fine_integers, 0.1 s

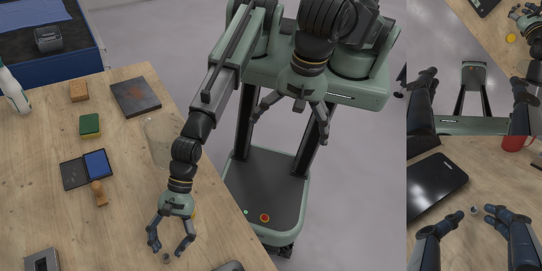R 761 -183 941, 69 5 -72, 9 -100 1, 35, tips 0 -27 145, 12 26 146, -12 26 146. L 539 17 1223, 1 0 -100, 0 -100 0, 126, tips 0 75 145, 12 -74 147, -12 -74 147. Camera 1032 -3 1684, -65 -22 -73, -34 94 1
76111,-18282,94107,-28944,-1360,-11580,3535,0,-2686,14524,1151,2559,14623,-1151,2559,14623,53856,1704,122333,31405,0,97,12610,0,7516,14543,1152,-7410,14652,-1152,-7410,14652

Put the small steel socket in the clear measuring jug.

77283,-18203,92342,-28942,-1357,-11599,3570,0,-2716,14531,1152,2589,14628,-1151,2589,14628,53833,1688,122342,31403,0,97,12610,0,7516,14543,1152,-7410,14652,-1151,-7410,14652
